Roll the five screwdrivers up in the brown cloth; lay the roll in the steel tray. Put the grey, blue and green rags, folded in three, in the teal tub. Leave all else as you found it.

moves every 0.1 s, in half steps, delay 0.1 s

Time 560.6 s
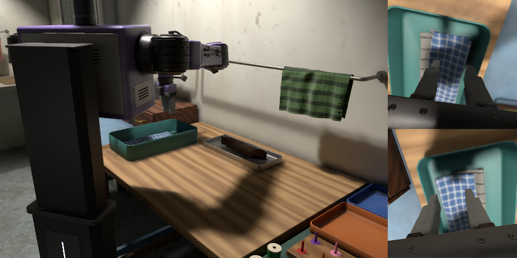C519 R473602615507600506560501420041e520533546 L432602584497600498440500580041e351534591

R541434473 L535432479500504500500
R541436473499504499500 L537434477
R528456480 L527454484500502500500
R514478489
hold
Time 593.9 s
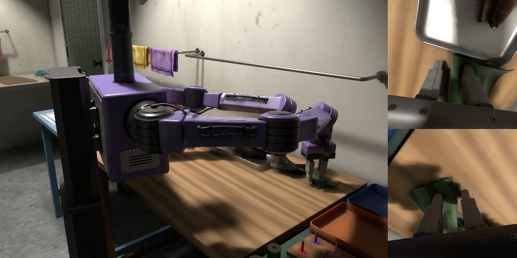C519 R600631499500600500400500493030e549565433 L576631527500600500572500570033e501576565

R500518500 L499522499
R500512500
hold
R500508500499500501500
hold
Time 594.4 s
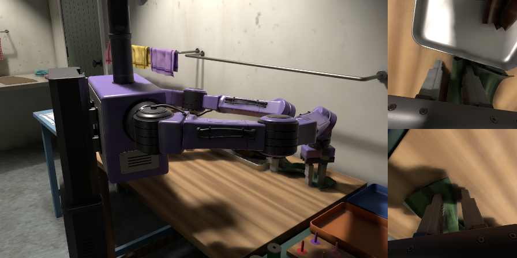C519 R600634499501600500400501493030e549567433 L576634527500600501572499570033e501577565

R500506500
R500506500499500501497 L501506501499500501497
hold
R503504500499500501497 L503504503499500501497
R504504501 L503504503
R504504501499500501497 L503504503500500500497
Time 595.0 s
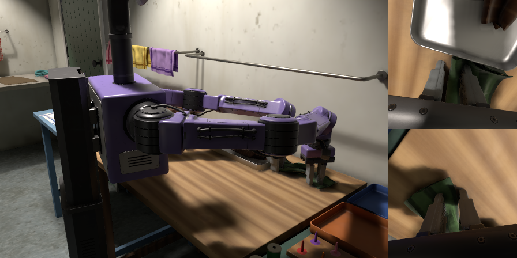C519 R600634499501600500400501493025e549567433 L576634527500600500572500570028e501577565

R506504500 L504504504
R503504500500500500497 L504504504500500500497
R506504500 L504504504
R506504500501500501497 L504504504499500501497
L504504504
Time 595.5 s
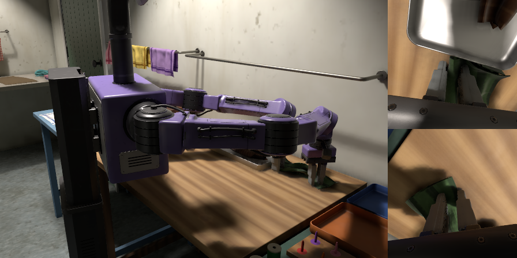C519 R601634499501600500400501493016e549567434 L577634528501600501572499570019e501577565

R504504501499500501497 L504504504499500501497
R506504500 L504504504
R506504500499500501497 L504504504500500500497
R506504500 L504504504
R506504500500500500497 L504504504501500501497
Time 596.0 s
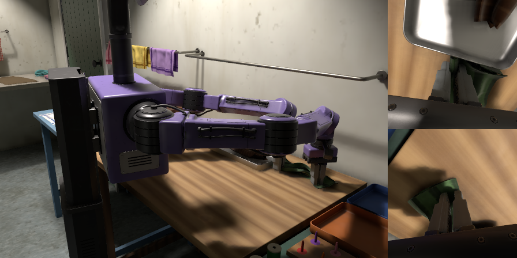C519 R602634499500600500400500493010e549567435 L577634528500600500572500570013e501577564

R506504500 L506504506
R506504500500500500497 L506504506500500500497
L504504504500500500500
L501504504500500500497
hold
